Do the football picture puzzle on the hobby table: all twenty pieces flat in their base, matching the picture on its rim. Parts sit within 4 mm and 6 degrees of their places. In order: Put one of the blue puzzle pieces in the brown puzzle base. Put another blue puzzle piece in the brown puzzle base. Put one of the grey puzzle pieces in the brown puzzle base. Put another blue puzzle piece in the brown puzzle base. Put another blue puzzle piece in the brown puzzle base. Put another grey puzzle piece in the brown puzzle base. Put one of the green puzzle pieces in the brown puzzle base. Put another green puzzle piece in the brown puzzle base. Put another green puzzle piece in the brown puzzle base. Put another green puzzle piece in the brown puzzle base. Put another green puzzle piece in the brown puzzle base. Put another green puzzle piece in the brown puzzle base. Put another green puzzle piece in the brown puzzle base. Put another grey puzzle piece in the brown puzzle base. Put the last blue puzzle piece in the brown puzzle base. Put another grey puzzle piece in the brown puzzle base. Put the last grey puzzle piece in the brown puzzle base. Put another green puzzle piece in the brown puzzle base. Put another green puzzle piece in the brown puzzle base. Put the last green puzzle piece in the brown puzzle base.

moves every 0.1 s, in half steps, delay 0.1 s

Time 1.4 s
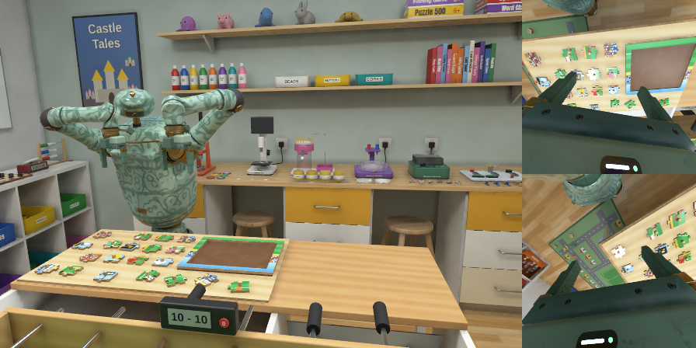C512 R350577640500600500585500448110e282527664 L425571593500600499586500449110e472512647

hold
R501494502e502488506 L501492502e495488506
R502478503e506464515 L502478503e489462515
R502460506498500501500e510444525 L502462506498500501500e487442516
R502450506e509438528 L502450506e489436512
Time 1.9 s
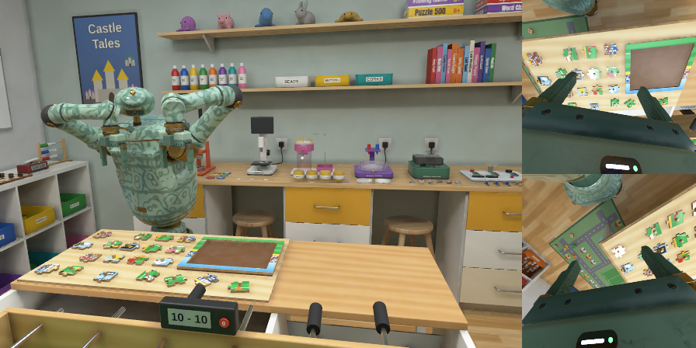C512 R350572640499600500585500448110e284520668 L425566593500600499586500449110e470505650

R501448502e511438526 L501446502e490438510
R499452498e509444523 L499452498e491446504
R499460498e508452519 L497460500e496452501
R499466498e506458515 L499466498e498456497
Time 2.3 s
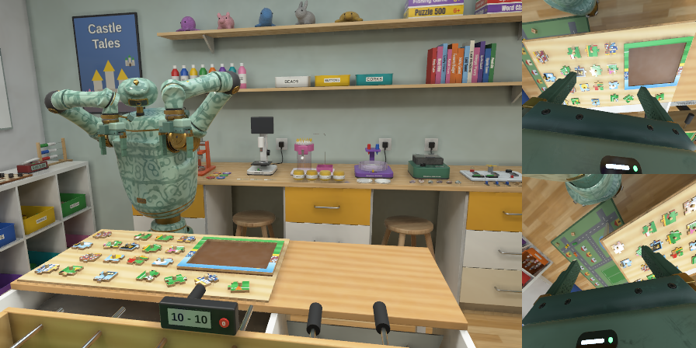C512 R350563640499600499585500448110e286510672 L425557593500600499586500449110e469495651

R499478498e505466511 L499478498500500500500e499462491
R499494498502500499500e502482506 L499494498
Re500498500
hold
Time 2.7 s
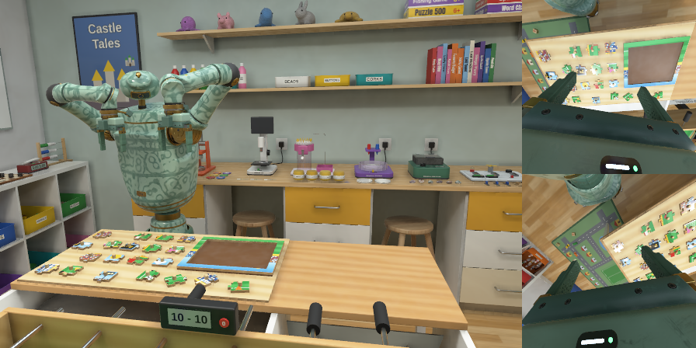C512 R350559640500600500585500448110e287502674 L425553593500600499586500449110e468487649

hold
hold
R483506507500508500460
R460514509500518500460
